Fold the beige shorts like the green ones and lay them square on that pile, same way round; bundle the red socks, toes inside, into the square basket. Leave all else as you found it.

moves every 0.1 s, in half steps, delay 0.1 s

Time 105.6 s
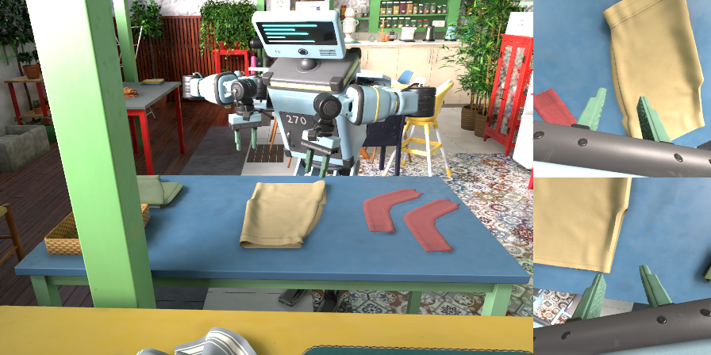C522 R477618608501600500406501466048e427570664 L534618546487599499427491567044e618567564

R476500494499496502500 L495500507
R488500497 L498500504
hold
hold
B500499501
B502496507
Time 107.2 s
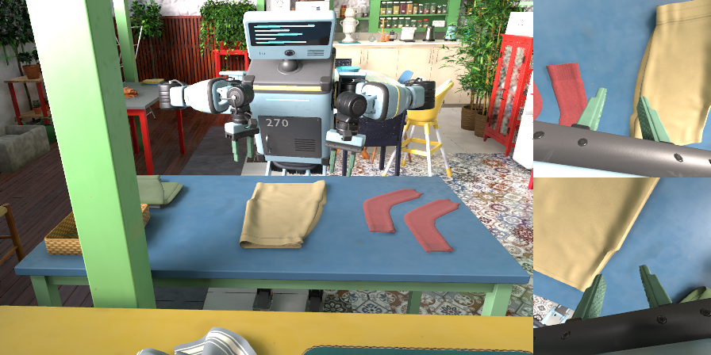C522 R478618577500600500427500432048e412570615 L557618544489599495408492537044e628567590

B514477546
B511483536
B507489523
B503495510
hold
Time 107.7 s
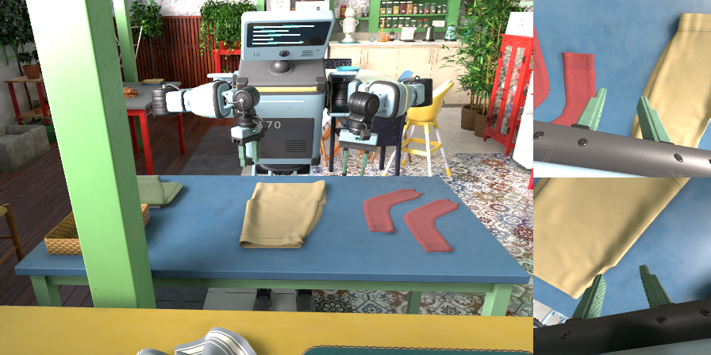C522 R482618568500600500435500424048e413570599 L565618545490599494404492526044e629567599

hold
hold
hold
R499500497500500500504 L496500498500498500509
R498500495500498500500 L492500499500496500500
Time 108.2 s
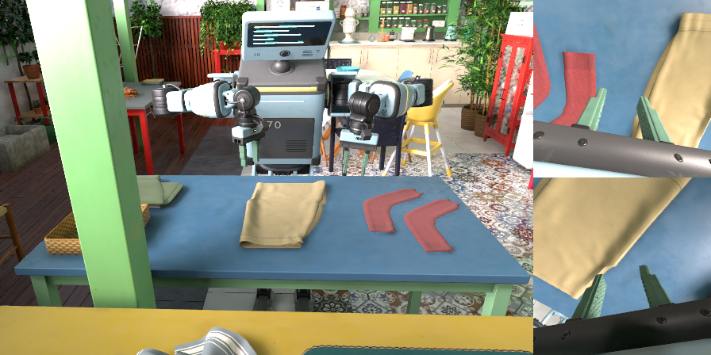C522 R483618568500600500435500424052e413570599 L565618545490599494404492526049e629567599

R497500492498496499500 L486500498502492501500
R494500489499496497500 L477500497504488500500
R494502484499494497500 L470502494504482500500
R494502480499492497500 L465502491504478500500
R493502475499492497500 L460504491506476501500
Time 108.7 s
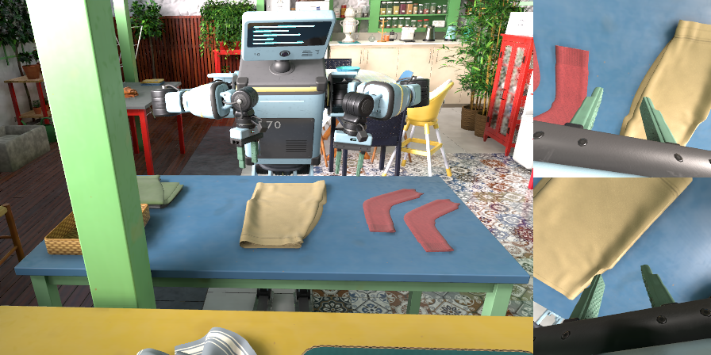C522 R481619565502600499439500421052e412571599 L559618544490599495401491514053e625566596

R492504473497490497500 L456504492506474501500
R491506470497490497500 L454506491506472501500
R490506472497490497500 L456508490506470501500
R492508473497490497500 L457510488506470501500
R495508472497490497500 L459510489506472501500
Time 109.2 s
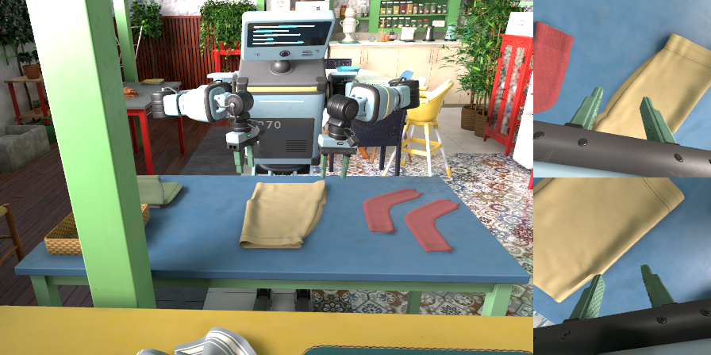C522 R479620558505600497446501416052e412573599 L547620542491600499401491487053e614566590

R495510472498490495500 L462510488506472501500e459494484
R495510472498490495500 L463510486506470501500e457498484
R495512472497490497500 L463510486506472501500e459506484
R497514472499490497500 L465516489508472501500e463510486
R498510471497490497500 L466510487506470501500
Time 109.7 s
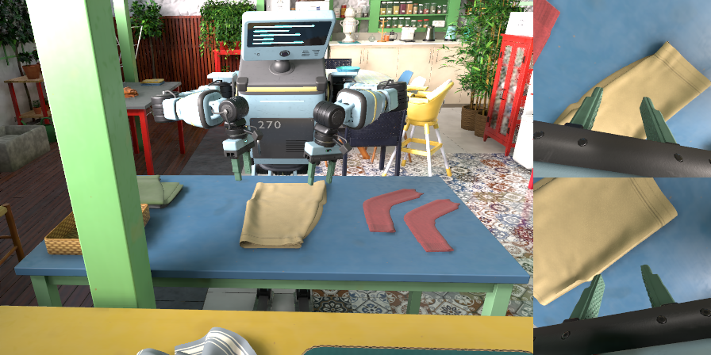C522 R478623550509599496455501411052e412576599 L536623538490599504408493461053e603567585

R499514473497490497500 L467514486506472501500
R496514474497490497500 L470514485506472501500
R497514472497490497500 L471516485506472501500
R498514471497490497500 L473516486506472501500
R497516472497490497500e509504495 L474516484507470499500
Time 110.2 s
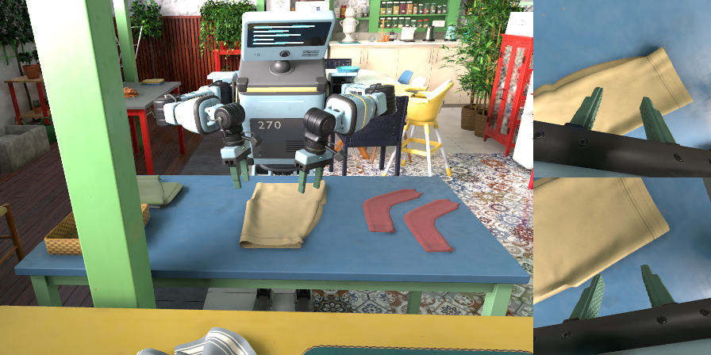C522 R477627542513599496464501407052e414578597 L528627534488599508423496437053e592569582

R499518473497492497500 L477518483507470499500
R499516473497490497500 L477518483506472501500
R499518473499490497500 L479520482506472502500
R499520471499490497500 L479522482503470503500
R503528473499488497500 L480526480500470504500
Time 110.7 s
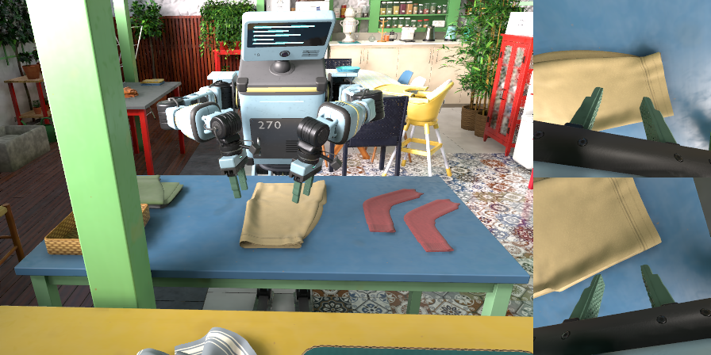C522 R476631535517598496472500404052e417581596 L522632530485598511443500418053e583573581

R505532474499488497500 L480530480500472504500
R507536473498488499500 L483536479500472504500
R508538471498488499500 L485538480500470504500
R510542472499490497500 L485542478500470504500
R512544472499490497500 L485544478501472503500
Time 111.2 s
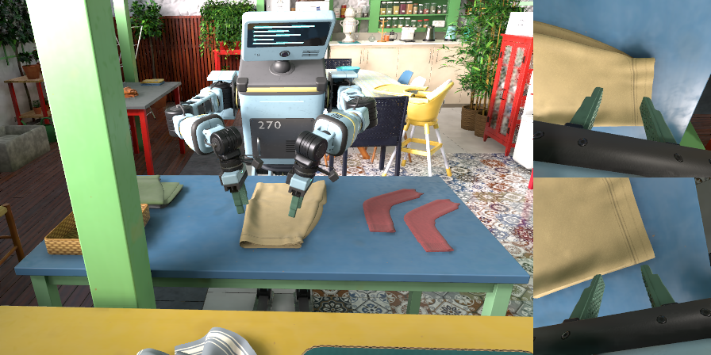C522 R478641527519598497484500401052e424586593 L517641524479598506468499405053e577579580

R510544476498490499500 L486542481503474503500
R510538478498490499500 L490536483500476504500
R508532482500492500500 L494530484499482502500
R508524486500494500500 L497524488499486502500
R504516491 L496516494501490503500
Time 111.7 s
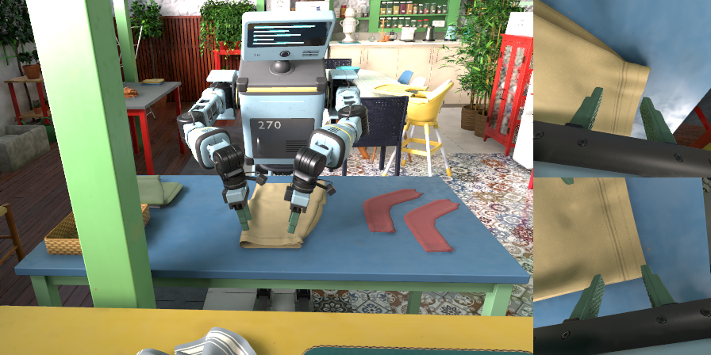C522 R481651521520598499492500400052e435591591 L514650519475597503489500401053e571586581

R502510494 L498508495500494500500
L499504497500498500500
hold
hold
hold
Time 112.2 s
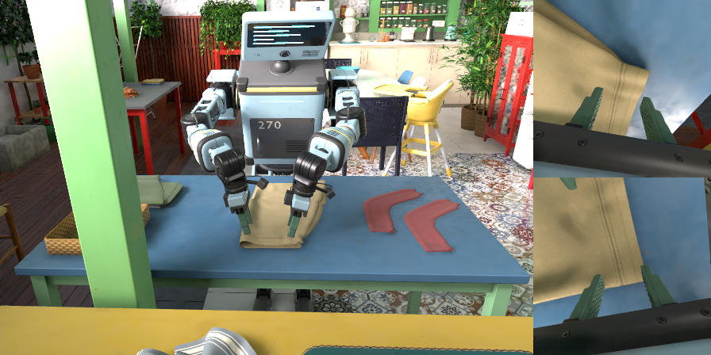C522 R481653520521598499493500400052e438593590 L514652518474597502493500400053e569588581

R500506500 L498506499
R500516500 L498518499
R501524503500498500500 L497528501
R501526503 L497528501
R501526503 L498528499
R503524503 L498528499
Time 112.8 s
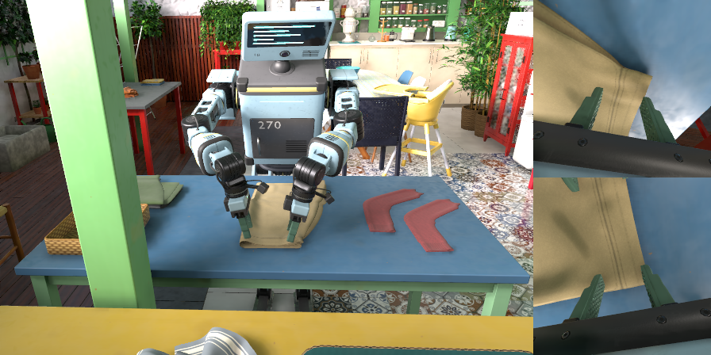C522 R481658521520598499494500400052e438596591 L513658518474597502493500400053e566592582

R503520503 L497524501
R502514501 L497514501
R500510500 L499512502500500500500
R503508499
R503508499 L499510502
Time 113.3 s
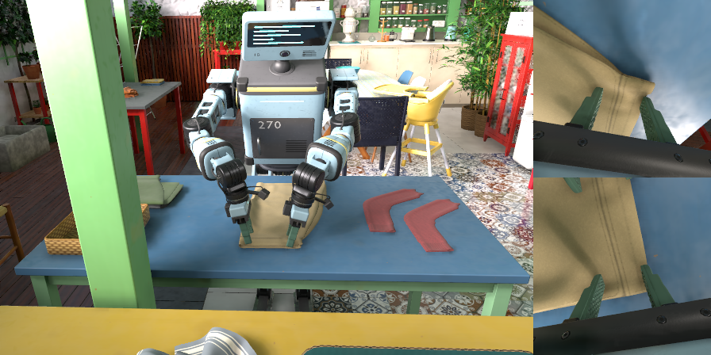C522 R482662521521598499494500400052e439598591 L513661518474597501493499400053e565593582

R501508498 L499508502
R501510498
R501508498
R501508498
L499508502
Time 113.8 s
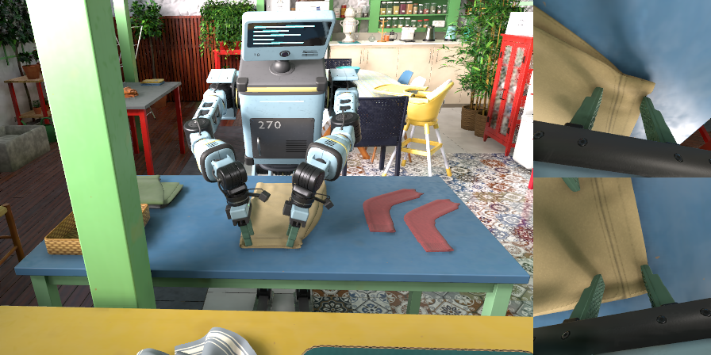C522 R482664521520598499494500400052e440598591 L513661518474597501493499400053e565593582

R501508498
hold
hold
hold
L499510502
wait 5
L499508502
hold
hold
hold
hold
R502508505498500499490 L499508506502500501490
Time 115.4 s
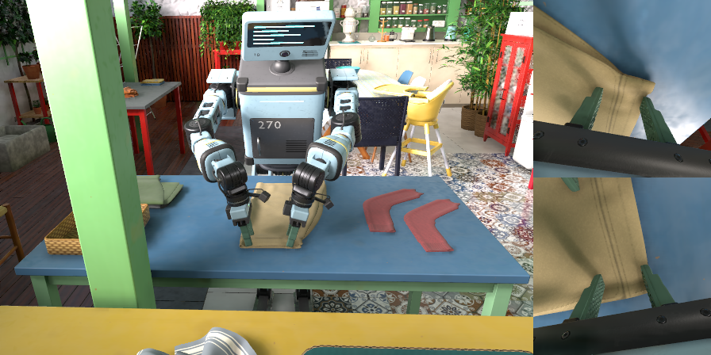C522 R482664521520598499494500400052e440598591 L513661518474597501493499400053e566593582

R502508510498500499490 L500508511502500501490
R501508507500500500490 L500508511502500501490
R499508502501500498495 L502508505501500498493
hold
hold
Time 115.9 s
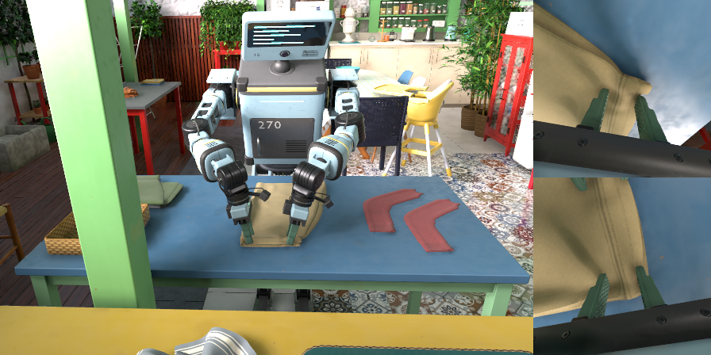C522 R483664523521598499494500400039e438599591 L513661519474597501494499400038e569593582

L501508503502500501500
hold
hold
R500508504499502502490 L501508507503500499490
R500508509499502502490 L501508513503500499490
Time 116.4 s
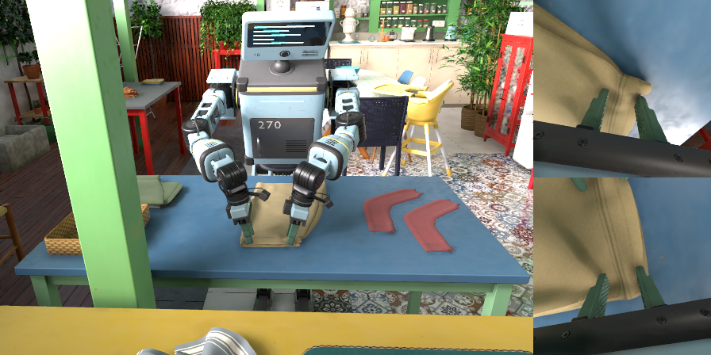C522 R483664523521598499494500400038e438599591 L513661519474596501494499400038e569593582

R499508508500500500490 L502508512503500499490
L502508505503500499496
hold
hold
L501508503500500500500
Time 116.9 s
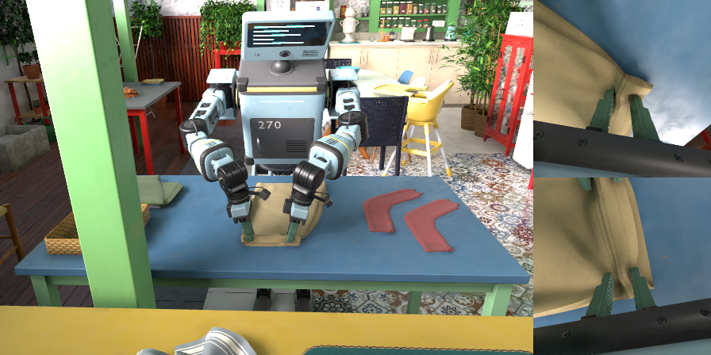C522 R483664524521598498494500400025e436599592 L513661521474597501494500400025e571592582

hold
hold
hold
R499510506500500500490 L501508507503500499490
R499510508 L502508512
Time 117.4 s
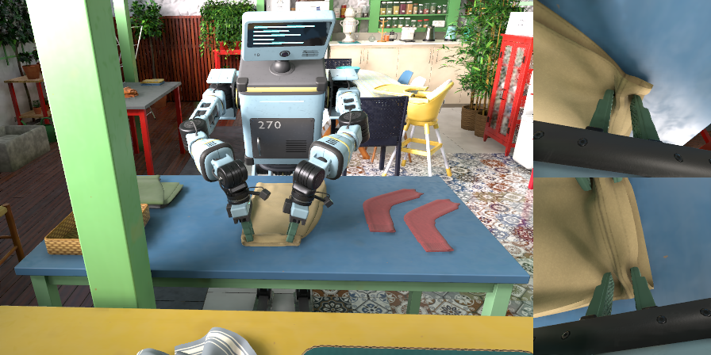C522 R483664524521598498494499400022e435599592 L513661521474597501494499400020e572592581

R499510508
hold
hold
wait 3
R498510504502500501492 L500508504500500500492
R498510506502500501492 L500508504500500500492
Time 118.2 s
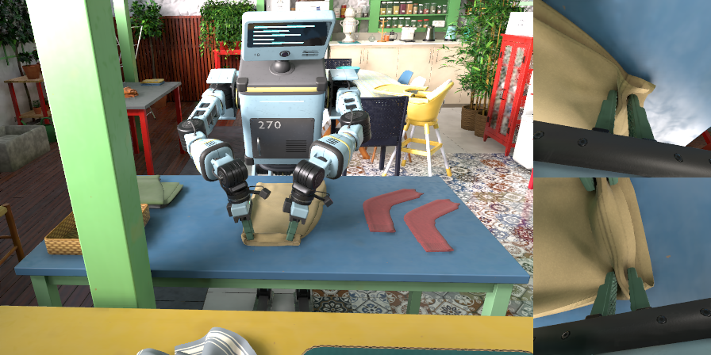C522 R483663525521598498494499400017e434599592 L513661522474597501494499400016e573592581

R498510506502500501492 L502508505503500499492
R498512504502500501494 L500508504503500499494
R497512503502500501494 L501508503503500499494
R497512503502500501494 L501508503503500499494
hold
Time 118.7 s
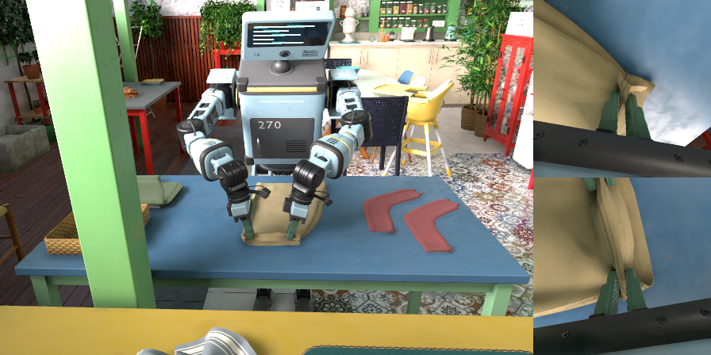C522 R483663526522598498494499400012e433599592 L513661523474596501494499400011e574592581

hold
hold
R497504507 L502500505500502500500
R497492512499500502500 L500490509498502499500
R499476517497500503500 L502474516496500500500
R499462523495502502500 L501458522494500499500
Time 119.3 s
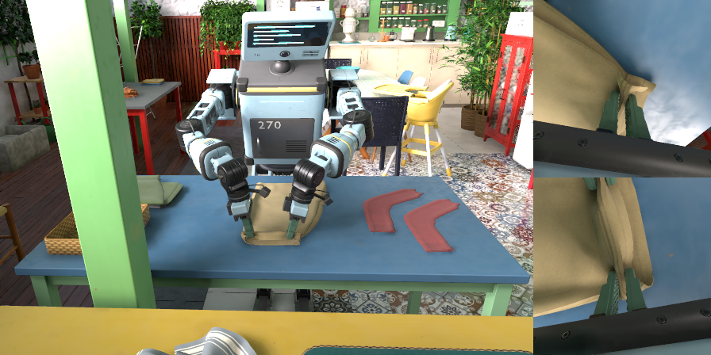C522 R483662527521598498494499400011e432599593 L513660523474597501493499400011e576591581

R501454529493502501500 L501450527491500500500
R501454529493500501500e458472512 L502454529491500500500
R502456531491500500500 L502456531493500501500
R503458534491500500500 L502458531491500500500
R502460536491500500500 L503458534491500500500
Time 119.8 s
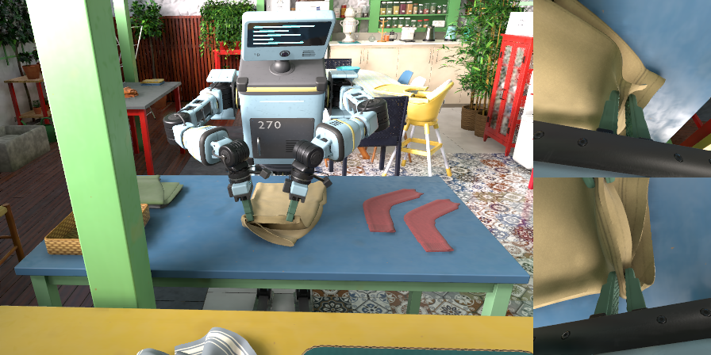C522 R483650535520597489493490401011e418592596 L514647532474596492493490401011e590578581

R502458536491498500500 L501458538490502502500
R503462538491498500500 L502462540491502500500
R502464540491500500500 L504464541491500500500e528460510
R501466542491500500500 L502464540491500500500
R503468543491500500500 L502466540491500500500
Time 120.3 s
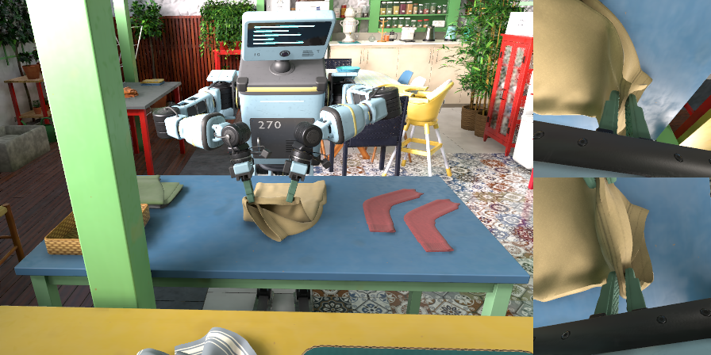C522 R484640544519596481494482402011e411588599 L515637541473595484493482402011e597570583

R503478534495500502500 L503478534493500501500
R502486520497500501500 L501486522496500500500
R500494509498500499500 L500494509
hold
R500500500
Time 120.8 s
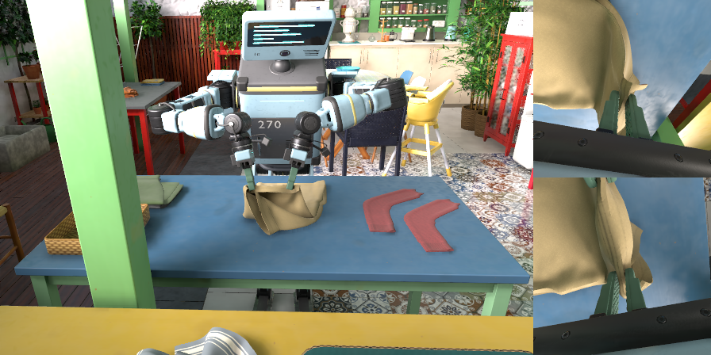C522 R484634552519595476494476403011e407586602 L515632549473594479493476403011e601565585

hold
hold
hold
B497500500
B487500500
B473500500
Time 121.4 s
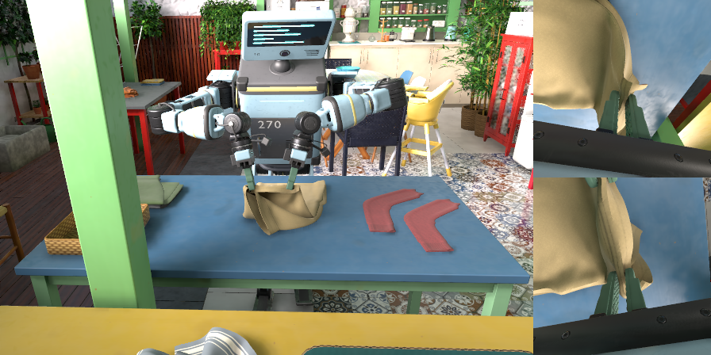C522 R484635552519595476494477403011e407586602 L515632549473594479493476403011e601565586

B460501500
B450501500
B443500500
B439500500
B440500500
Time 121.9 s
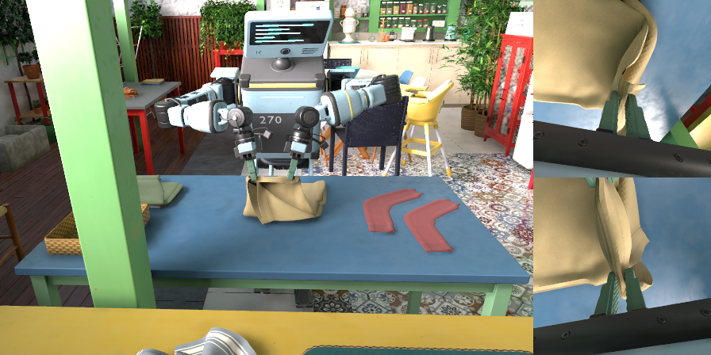C522 R486635577519595476494476403011e409586631 L517632574473594479493476403011e603565614

B444500500
B451500500
B461500500
B474500500
B488500500
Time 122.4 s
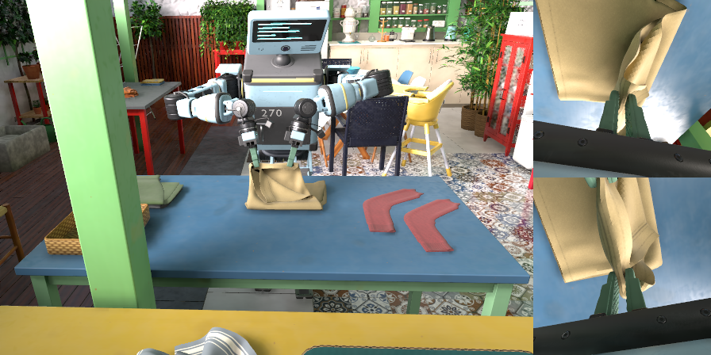C522 R488634605519595475494476403011e411586656 L518631602473594478493476403011e605565639

hold
hold
hold
hold
hold
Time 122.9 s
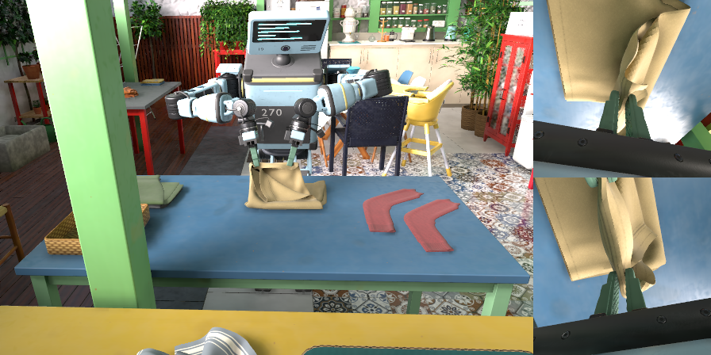C522 R488635605519595476494477403011e411586656 L518632602473594479493476403011e605565639

hold
hold
hold
hold
hold
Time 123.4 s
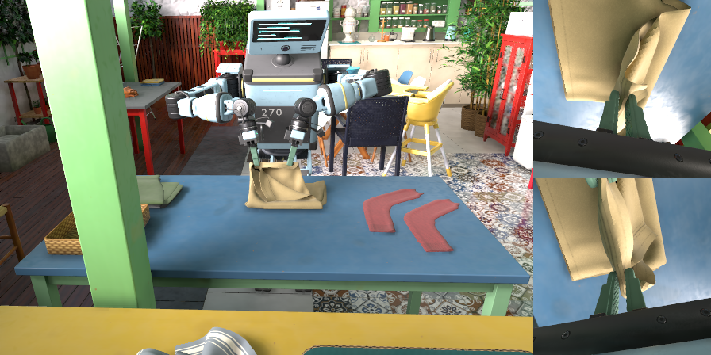C522 R488635606519595476494476403011e411586656 L518632603473594479493476403011e605565639

R500504504498500499500 L500504504498500499500
R502510512496500500500 L500510511496500500500
R501518522493500501500 L501518522493500501500
R501524529489500500500 L502524531490500502500
R501528533487500501500 L501526533488500502500
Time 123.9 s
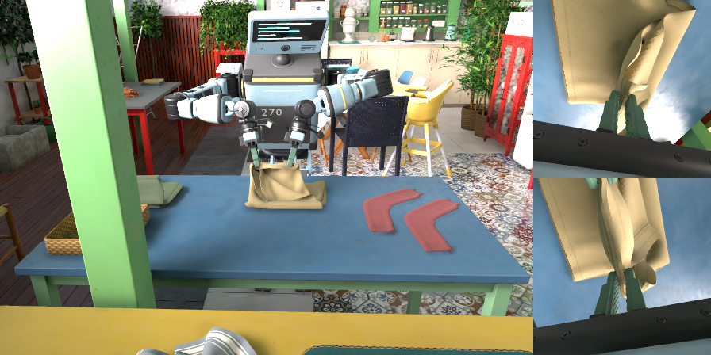C522 R488638610519594470494471405011e408588658 L519636607472592474493471405011e607566640

R501528533487500501500 L501528533487500501500
R501530533487500501500 L503528534487500501500
R503528534487500501500 L503528534487500501500
R503526534487500501500 L501526533486500503500e501512498
R501526533487500501500 L501524533486500503500
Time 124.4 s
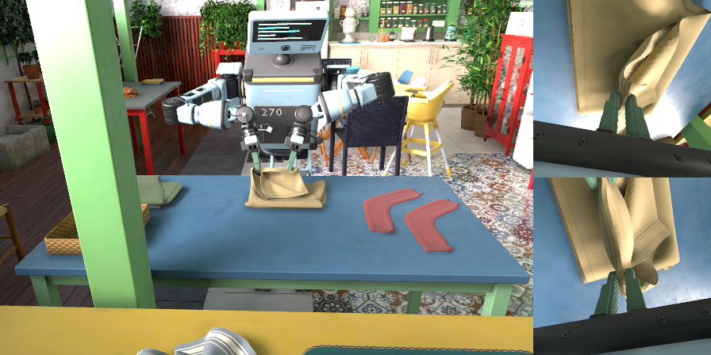C522 R489645618518590459494460409011e405593661 L519642615472589463494460409011e608568640

R502526531487500501500 L501524533487500501500
R502524529484500502500 L502524531485500500500
R502524529484500502500 L502522529484500502500
R501522529484500502500e499520508 L501522529484500502500
R501520529484500502500 L501520529484498502500
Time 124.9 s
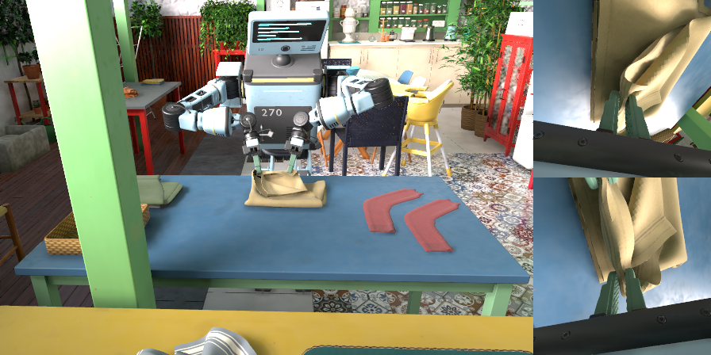C522 R489652627517582446495446416011e404601664 L520650624471581450494446416010e606576639

R502518525487500501500 L500518526484500502500
R501514518489500500500 L501512518488500502500
R502508512494500499500 L502508512
R499504506 L499504506498500499500e494500498
Le496498498
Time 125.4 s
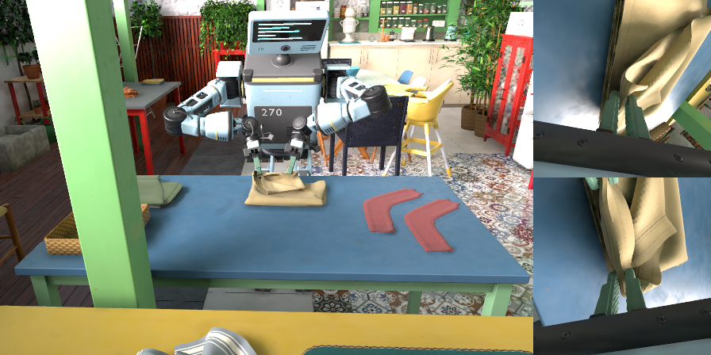C522 R490655632517577439495439421011e404605666 L520653629470576443495439421010e605581638

hold
hold
hold
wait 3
R501500503500500500538 L501500503500500500538
R500500504
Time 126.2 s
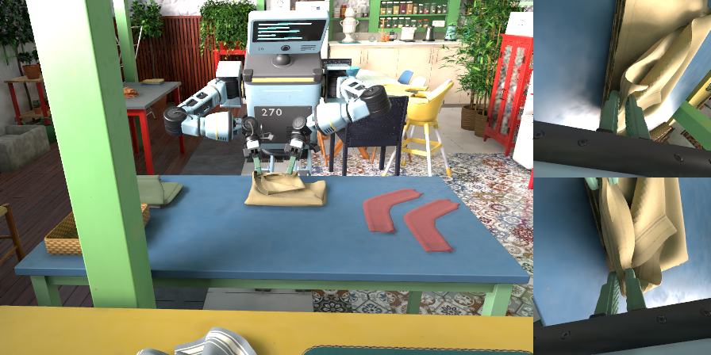C522 R490655632517577439495439421020e404605666 L520653629470576443495439421014e604581638

R500498504 L500498504
R500498504 L500498504
R500498504 L500498504502500501500
R501498507502500501500 L501498507
R501494518506500501500 L502492516504500500500
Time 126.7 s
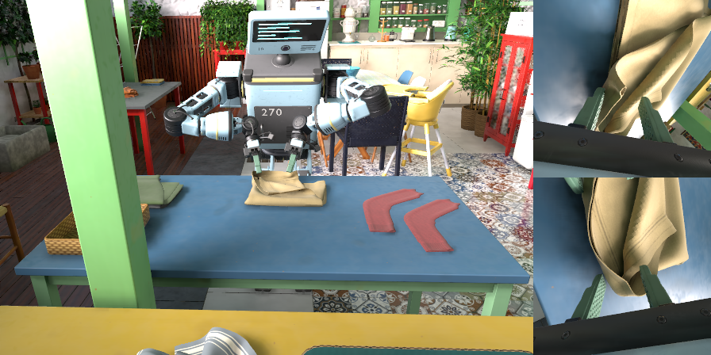C522 R490655633517578440495439421049e404605666 L520652630470577443495439421048e604581638

R501488529509500500500 L503486528509500500500e500484500
R500480535513500499500 L503480534515500500500e504476502
R500474535520500500500 L503476534520500498500e506470502
R494466524522500499500 L503468523522500499500e513462506
R487460510522500499500 L505460509522500499500
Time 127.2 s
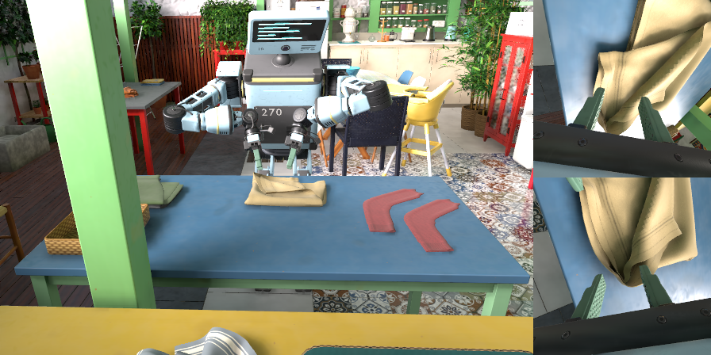C522 R490650641517585450495450414049e404602665 L521647638471584454494450414048e605577638

R477448499522500499500 L504446495523500497500
R468442493524500500500 L504440486523500497500
R463442486522500499500 L503442482522500499500
R460452482520500498500 L502454479520500498500
R458466482518502499500 L499470478516502498500
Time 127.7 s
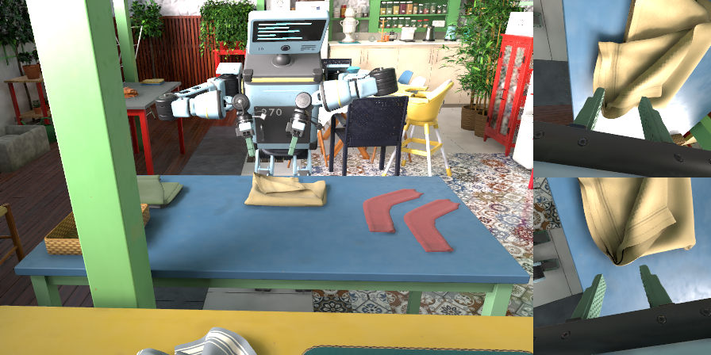C522 R482635640519593468494469405049e397590668 L522633636472592472494469405048e611564642

R457480479513502501500e477476523 L495484476512500497500
R456486476510502502500 L494492473511500496500
R455488474510504502500 L491494470511500496500e485496494
R454488471510504502500 L488494467508500497500e479496493
R451490468510504502500 L485494465508500497500e475498491
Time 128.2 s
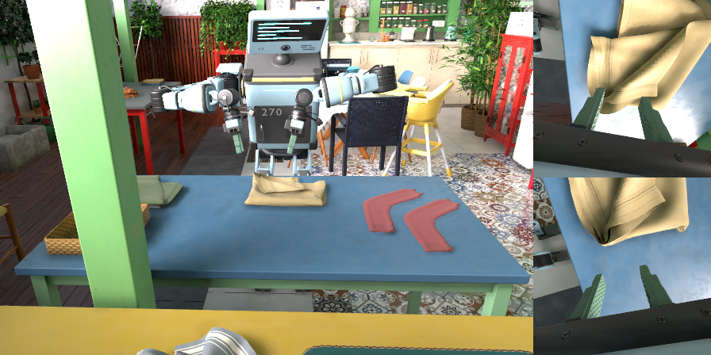C522 R469630632517596480491481402049e390583675 L520628627475595483493481402048e609561642

R450492465510504502500 L481498463509498495500
R449490462508504501500 L478496460508498497500
R447492462508502501500 L477496457508500497500
R446494459508502501500 L475496457508500497500
R443494456508504501500 L472498455509500495500
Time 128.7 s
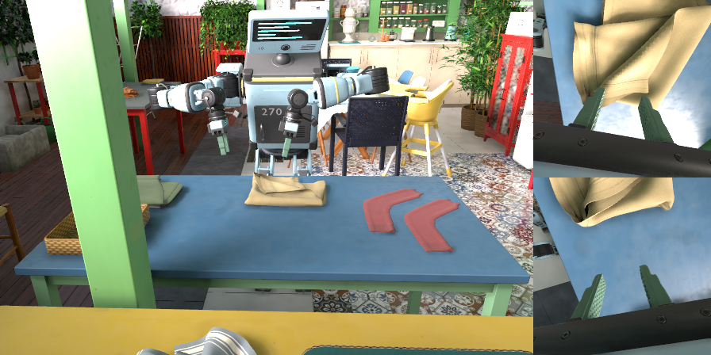C522 R456628624516598487489489401049e388582678 L514627618478597491493489401048e602563639

R442496453508504501500 L469498452509500495500
R442496453510504502500 L468500449508500497500
R444498454508504501500 L467500451508498497500
R452498460506502502500 L471500457508498497500
R460500467506502502500 L476500465505500498500
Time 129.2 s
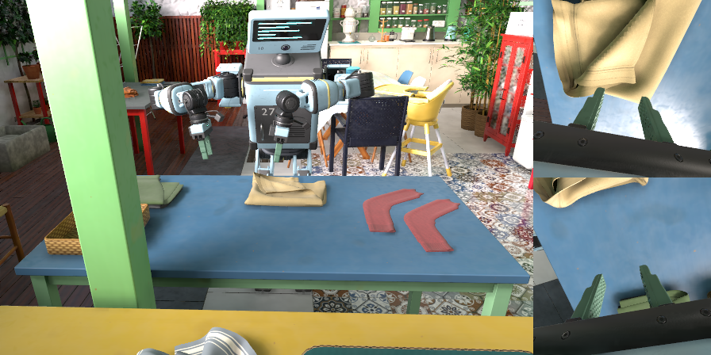C522 R439627610514599496486498401049e389582676 L505627603482598500494498400048e585567636

R473498477 L483500475
R484500487 L489500484500500500500
R492500492 L496500494
hold
hold
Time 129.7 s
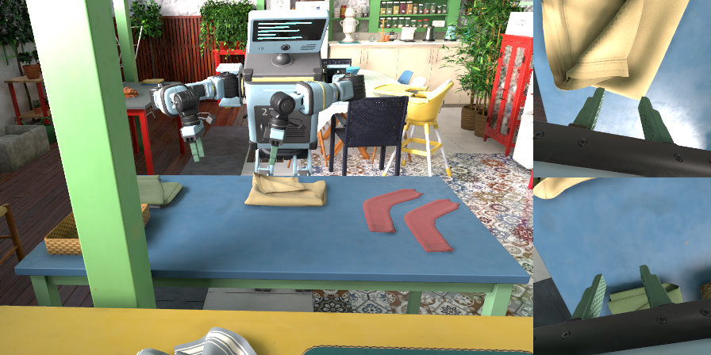C522 R435627606514599497485499401049e390582674 L502627600482598501493500400048e580568636

R500500500502500501500
hold
hold
L498514499502496496497
L498530499501492494500
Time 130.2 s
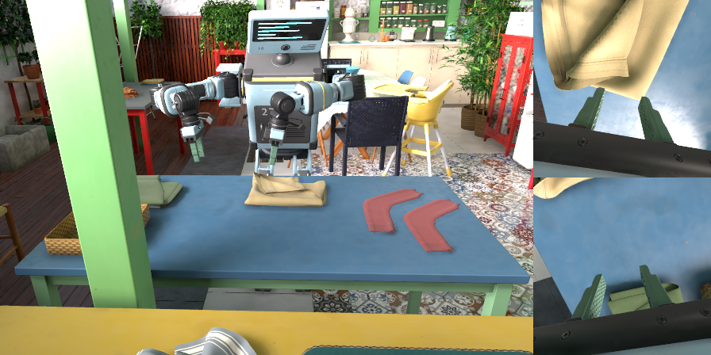C522 R435627606514599498485500401049e391582674 L502627599482598501494499400048e580568636

L498548499501488492500
L498554499500486489500
L497558501501484487500
L497560501500484489500
L498560499500486489500
